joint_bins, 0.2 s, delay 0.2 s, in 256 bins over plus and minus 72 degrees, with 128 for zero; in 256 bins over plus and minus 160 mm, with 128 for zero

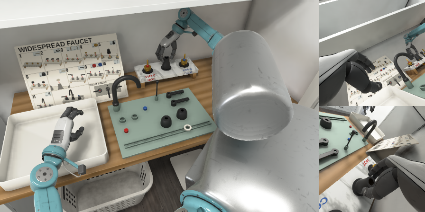R joints 96 49 -56 36 100 -94 -73, 598 -456 122, 0 0 -100, 48 88 1, 38, tips 15 21 124, 22 73 125, 4 73 126. L joints 48 42 -34 98 126 -29 -57, 588 109 148, 36 -78 -52, -37 39 -84, 40, tips 15 -19 124, 21 -75 125, 4 -74 125. Torso joints 231. Base. Camera 81 375 709, 40 -60 -69, -82 -57 2

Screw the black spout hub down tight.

128 128 128 128 128 128 128 77 128 131 128 128 124 128 129 123 127 128 128 128 128 128 128 128 107 128 128 128 128 128 128 128 128 128 128 128 128 128
